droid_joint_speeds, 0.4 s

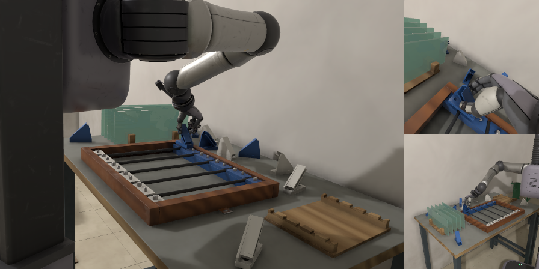R joints 96 14 62 100 -135 -61 136, 521 94 881, 11 38 -92, 94 -35 -3, 19, tips 13 24 104, 20 56 105, 6 55 105, -8 36 46. Torso joints 782. Base. Camera -356 -530 1113, 82 52 -22, 55 -83 7

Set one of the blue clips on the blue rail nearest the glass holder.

[-0.01, 0.00, -0.01, -0.01, -0.01, 0.01, 0.01, 0.73, -0.002, -0.031, 0.006, 0.002, 0.016, 0.003, 0.001, 0.018, 0.005, 0.000, 0.000, 0.000, 0.000, 0.000, 0.000, 0.000]
